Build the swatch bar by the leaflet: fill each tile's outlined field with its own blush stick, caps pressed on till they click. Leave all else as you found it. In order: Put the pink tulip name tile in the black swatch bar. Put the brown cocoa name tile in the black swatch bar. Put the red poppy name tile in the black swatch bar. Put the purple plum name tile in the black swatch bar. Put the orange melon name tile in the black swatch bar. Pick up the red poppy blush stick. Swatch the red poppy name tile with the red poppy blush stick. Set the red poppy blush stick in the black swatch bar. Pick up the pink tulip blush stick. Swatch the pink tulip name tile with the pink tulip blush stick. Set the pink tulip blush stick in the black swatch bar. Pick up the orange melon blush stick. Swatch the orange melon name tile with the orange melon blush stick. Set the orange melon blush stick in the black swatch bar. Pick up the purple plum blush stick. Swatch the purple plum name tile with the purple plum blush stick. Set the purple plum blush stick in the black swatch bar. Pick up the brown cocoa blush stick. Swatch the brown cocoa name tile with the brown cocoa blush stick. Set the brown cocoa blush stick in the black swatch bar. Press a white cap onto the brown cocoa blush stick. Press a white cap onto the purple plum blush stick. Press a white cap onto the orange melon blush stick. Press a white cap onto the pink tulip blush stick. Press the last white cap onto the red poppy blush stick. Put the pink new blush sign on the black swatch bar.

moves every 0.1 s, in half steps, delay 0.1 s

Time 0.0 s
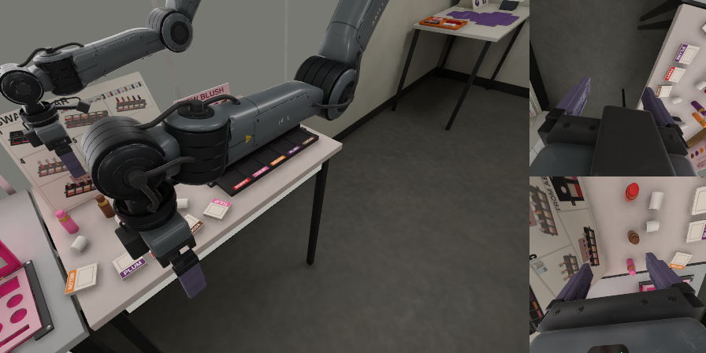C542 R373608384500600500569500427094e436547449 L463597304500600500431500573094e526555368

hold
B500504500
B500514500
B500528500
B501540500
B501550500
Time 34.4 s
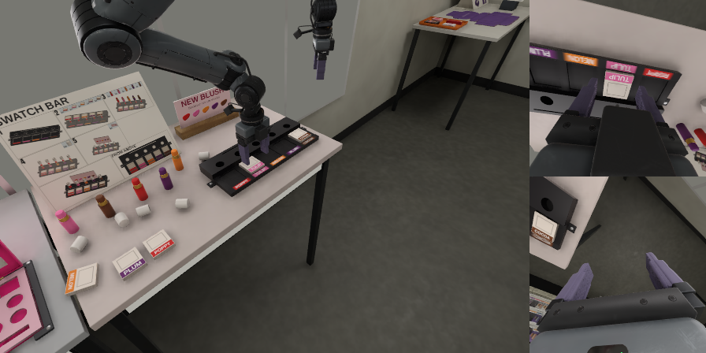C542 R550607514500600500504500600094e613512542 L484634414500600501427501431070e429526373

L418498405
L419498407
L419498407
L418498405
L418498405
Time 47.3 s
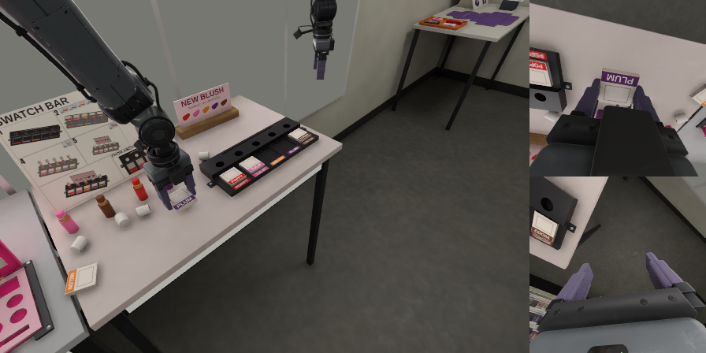C542 R550607514500600500504500600094e612512542 L446626374500600500428500431059e435496331

L578494588
L579498590e467556575
L577500591e468560591
L575500592e476566603
L578502588
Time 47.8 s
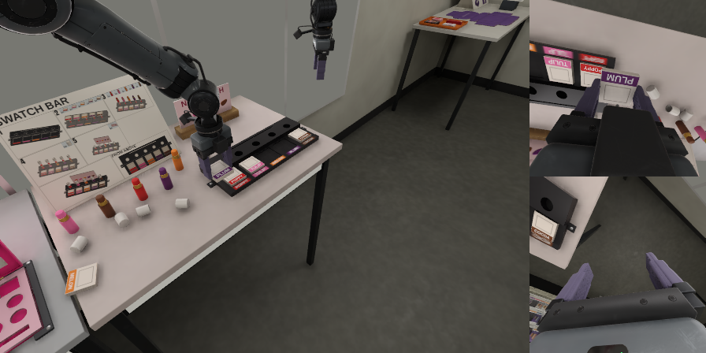C542 R550607514500600500504500600094e612512542 L468625399500600500428500431059e427512354

L576504589
L576508589
L576510589
L578514588e537560628
L576516589
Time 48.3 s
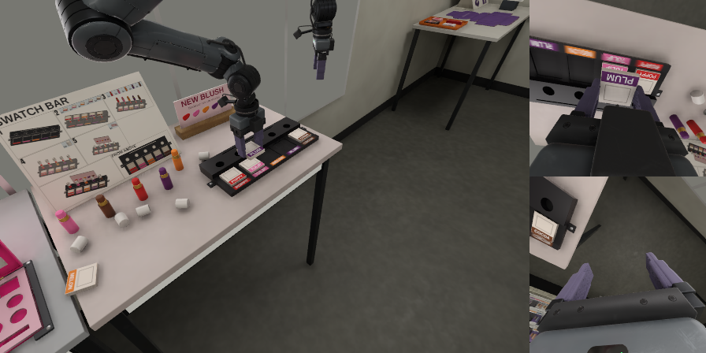C542 R550607514500600500504500600094e612512542 L490627424500600500428500431059e432531388

L576518589
L577522586
L570530579
L556536566
L535540539
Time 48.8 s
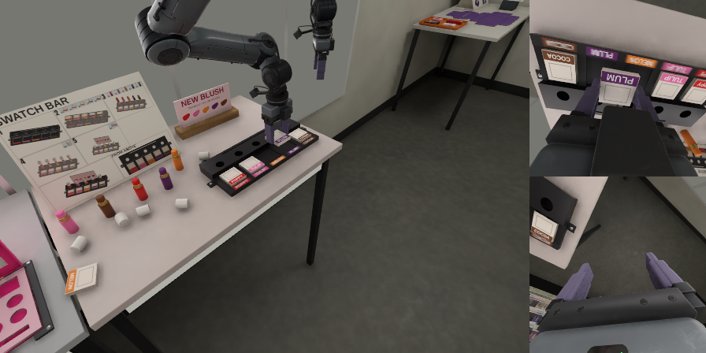C542 R550607514500600500504500600094e612512542 L510634447500600500428500431059e450543413

L512538516
L501524502
hold
hold
hold
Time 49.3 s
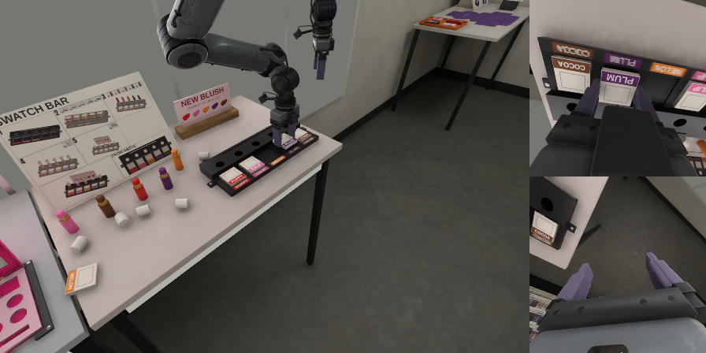C542 R550607514500600500504500600094e612512542 L514641451500600500428500431059e453545414

L499506498
L501514497
L501518497
L499518498
L500510500
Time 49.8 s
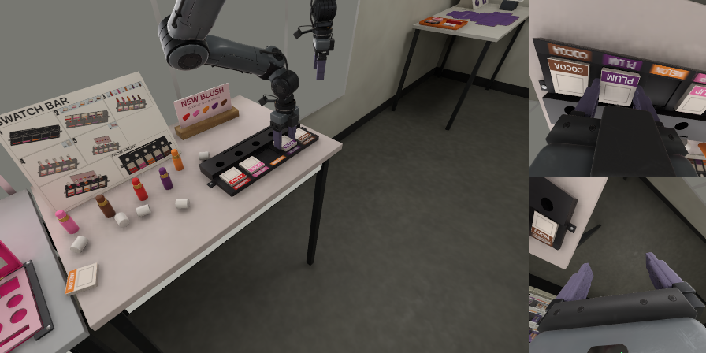C542 R550607514500600500504500600094e613512542 L514644450500600500428500431059e454546413

L499504498
hold
hold
L499502498500500500511
hold
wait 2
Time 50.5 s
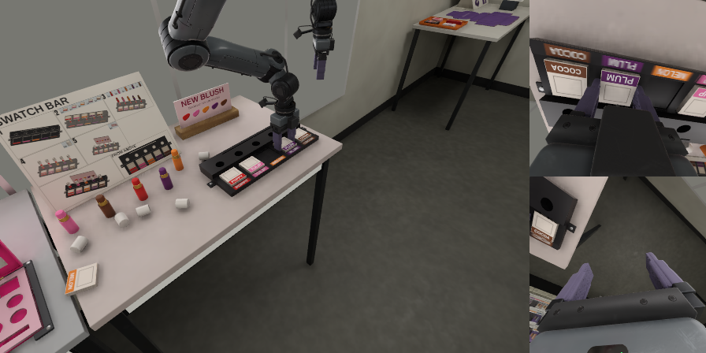C542 R550607514500600500504500600094e612512542 L514645450500600500428500431060e454546413

hold
L501502502
hold
hold
L499480498
L492458491500498500500
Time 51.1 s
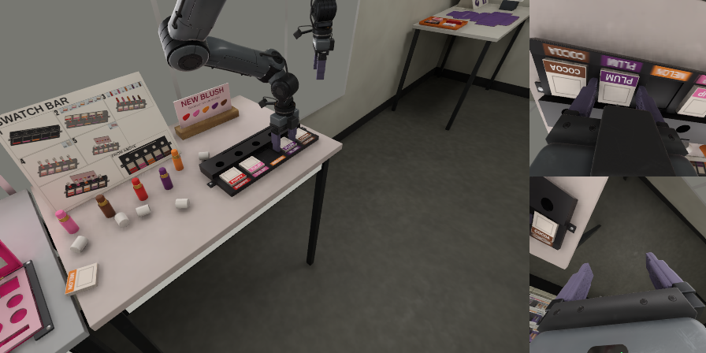C542 R550607514500600500504500600094e612512542 L513645450500600500428500431070e453545413

L465452468500492500500
L439462442500484500500
L422478422500478500500e432466415
L416492414500478500500
L413498413500476500500
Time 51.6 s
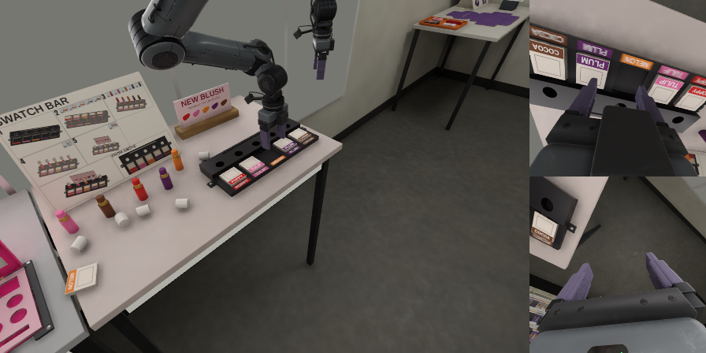C542 R550607514500600500504500600094e613512542 L499635436500600500437500422070e438537394

L412498411499476498500
L413498413499478498500
L415498415500478500500
L415498412500476500500
L412498411500476500500e494432402
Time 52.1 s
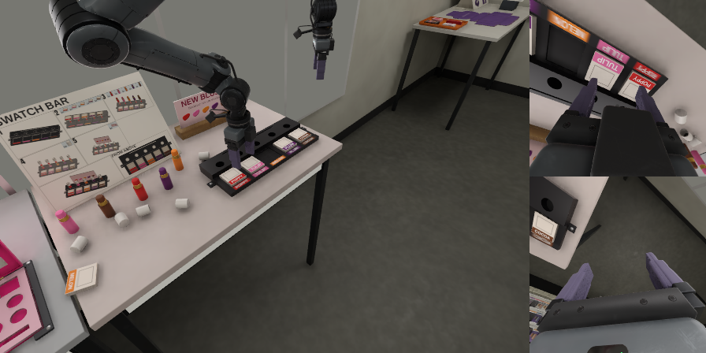C542 R550607514500600500504500600094e613512542 L474634412501600500456500410070e429522362

L413498413500476500500
L413498416501476502500
L415500412500478500500
L413500413500478500500
L413498416500476500500
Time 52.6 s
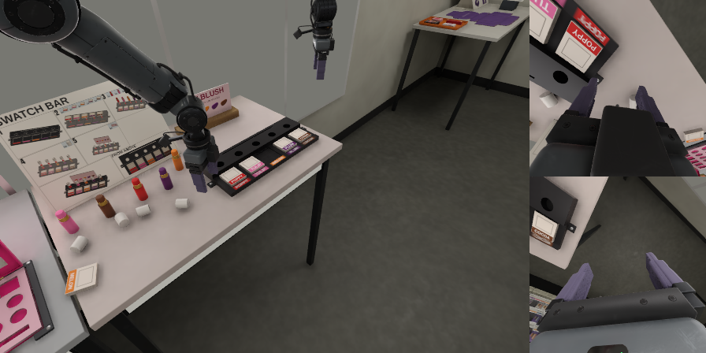C542 R550607514500600500504500600094e613512542 L450634388501600500478500402070e431505340

L415496415500476500500
L413498413500476500500
L413498413500476500500
L413498416500476500500
L413498416500478500500
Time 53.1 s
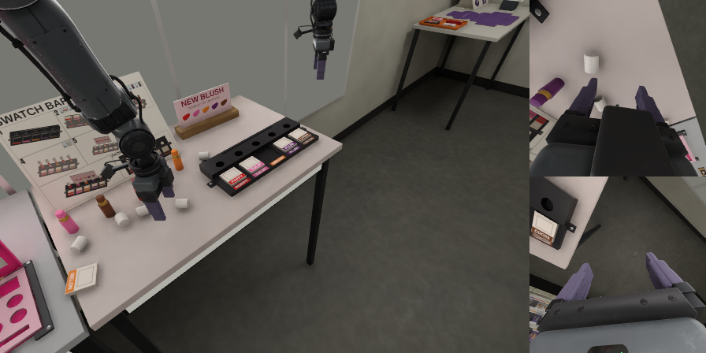C542 R550607514500600500504500600094e613512542 L425633364501600500501500400070e435496330

L415498412498478501500
L415496412498476501500
L413496413500476500500
L413500416500476500500
L419508419499478503500
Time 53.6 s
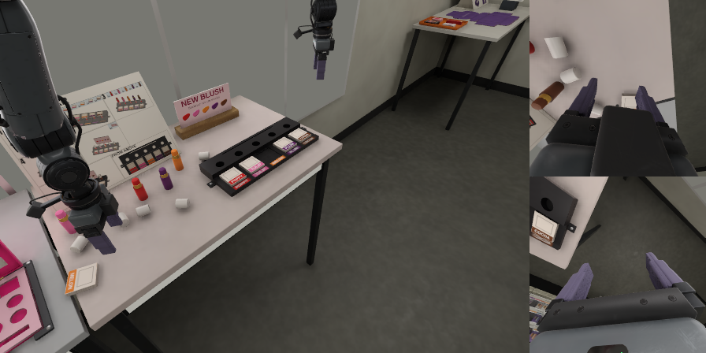C542 R550607514500600500504500600094e613512542 L400632340501600500524500403070e435497331

L430518431499482503500e484542534
L458530456500488500500
L480536487
L498528494
hold
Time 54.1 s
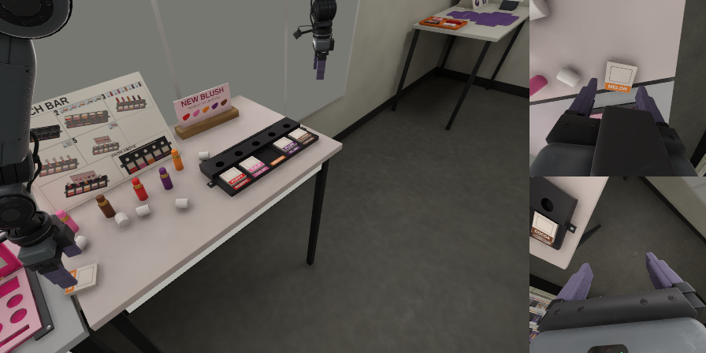C542 R550607514500600500504500600094e612512542 L387639327501600501535500406070e433508339

hold
hold
L503518501498500501500
L507534500
L508538502
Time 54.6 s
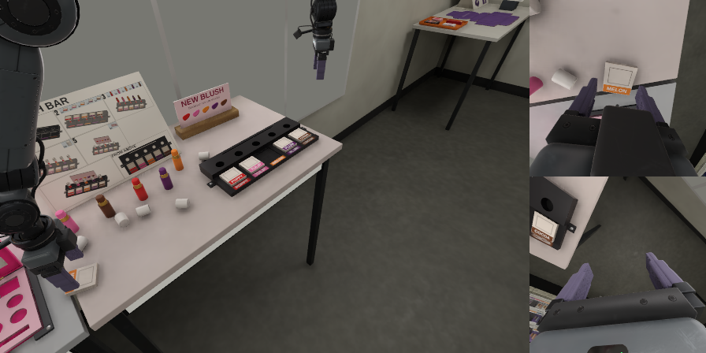C542 R550607514500600500504500600094e612512542 L387642327500600500535500406070e433512340

L502534499
L499520498
hold
L498500501
L500500500500498500460
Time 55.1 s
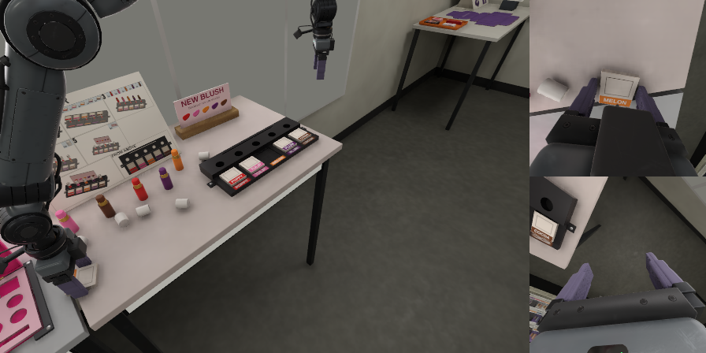C542 R550607514500600500504500600094e612512542 L388648327500600500535500406070e434517343

L501500502500498500460
L500500500500500500460
hold
L500500500500500500490
L501500502500500500490
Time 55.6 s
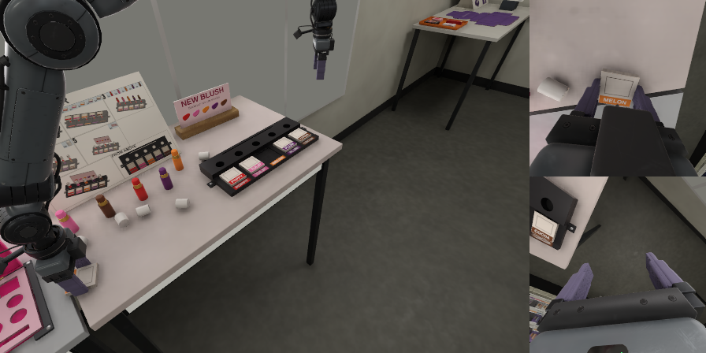C542 R550607514500600500504500600094e613512542 L388648327500600500536500407059e434517343

L500500500500500500490
L500500500
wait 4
L501478502
L508456509500496500500
L527444528500484500500
L553446554500472500500
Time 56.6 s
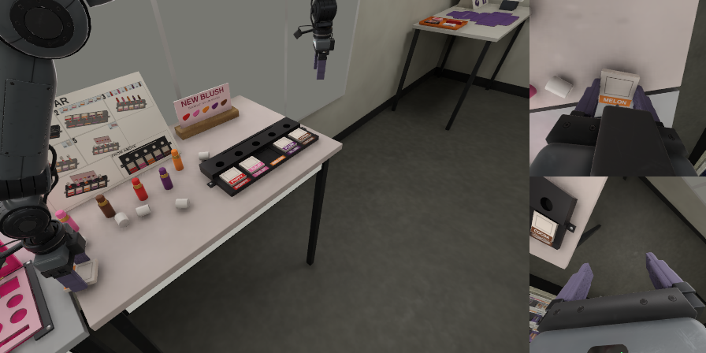C542 R550607514500600500504500600094e613512542 L390642329499600499539500408059e433506337

L572454572500464500500
L578462581502460499500
L580466584502458499500
L583470585501458497500
L584476584501458497500
